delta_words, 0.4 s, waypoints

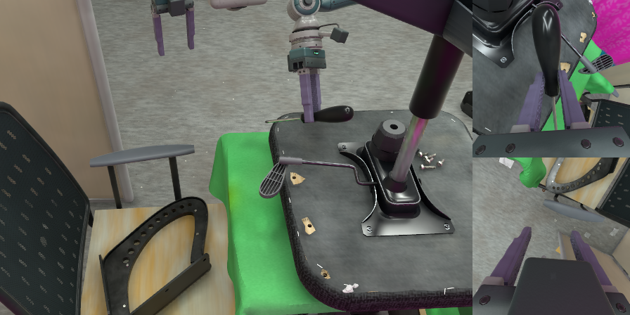R -129 616 949, 0 100 0, -92 0 -40, 60. L 170 655 754, 11 73 -67, -65 -46 -61, 21. Camera 1623, 1 72 70, 100 -2 0

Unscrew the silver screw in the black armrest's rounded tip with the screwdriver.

R right 1 tipaway 0 L left 71 down 5 away 1 tipnear 14 cw 24 tipleft 4 close 21
